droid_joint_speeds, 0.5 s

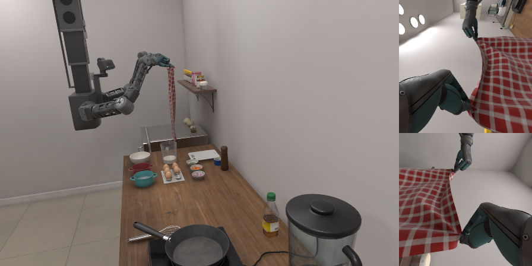R joints 97 38 -45 84 69 -56 -38, 671 -181 687, 90 -1 -43, 22 87 45, 0, tips 15 39 125, 17 52 126, 6 45 63, -10 44 56. L joints 93 25 -29 78 61 -72 -42, 669 172 688, 84 0 -54, -26 87 -42, 0, tips 13 -40 125, 17 -50 125, 7 -45 63, -10 -43 55. Torso joints 339. Base. Camera 393 -2345 827, 20 93 -30, 97 -23 -5

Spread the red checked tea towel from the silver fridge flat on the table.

[0.02, -0.01, 0.00, -0.02, 0.00, -0.01, -0.01, 1.00, 0.000, 0.000, 0.000, 0.000, 0.000, 0.000, 0.000, 0.000, 0.000, 0.000, 0.000, 0.000, 0.02, 0.00, -0.01, -0.02, 0.01, 0.00, 0.00, 1.00, 0.000, 0.000, 0.000, 0.000, 0.000, 0.000, 0.000, 0.000, 0.000, 0.000, 0.000, 0.000, 0.085, 0.000, 0.000, 0.000]
